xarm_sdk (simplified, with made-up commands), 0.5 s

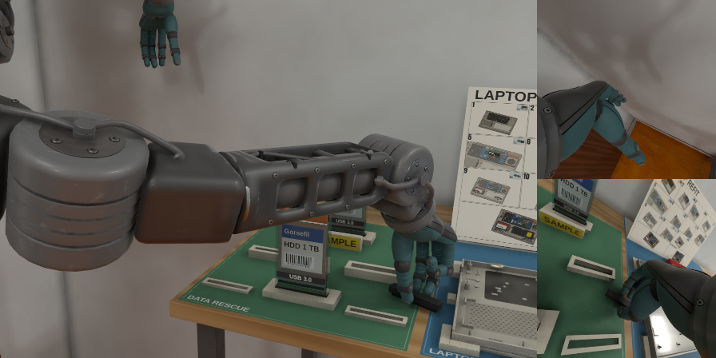R 720 -108 21, 1 -3 -100, 78 62 -1, 24, tips 15 27 124, 24 66 125, 6 66 125, -10 40 66. L 351 462 301, 11 -4 -99, 40 -91 8, 96, tips 15 12 123, 21 -106 124, 4 -106 125, -13 -107 122. Camera 438 -750 373, 11 95 -28, 99 -11 1
right.set_servo_cartesian([720.2, -108.5, 21.0, -179.4, 1.5, 128.4])
right.set_gripper_position(214)
right.move_thumb(14.8, 27.2, 124.3)
right.move_index(23.7, 66.4, 125.5)
right.move_middle(6.1, 66.5, 125.2)
right.move_ring(-9.9, 40.1, 66.2)
left.set_servo_cartesian([350.9, 461.6, 300.9, 175.2, -4.9, 24.1])
left.set_gripper_position(850)
left.move_thumb(15.0, 12.0, 123.1)
left.move_index(21.1, -105.7, 124.2)
left.move_middle(4.0, -106.2, 125.3)
left.move_ring(-12.6, -106.8, 121.6)

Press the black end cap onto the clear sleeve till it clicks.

right.set_servo_cartesian([720.3, -108.6, 19.4, -179.4, 1.5, 128.4])
right.set_gripper_position(128)
right.move_thumb(14.8, 32.2, 124.3)
right.move_index(23.7, 61.4, 125.5)
right.move_middle(6.1, 61.5, 125.2)
right.move_ring(-9.9, 40.2, 66.3)
left.set_servo_cartesian([350.8, 461.5, 300.8, 175.2, -4.9, 24.1])
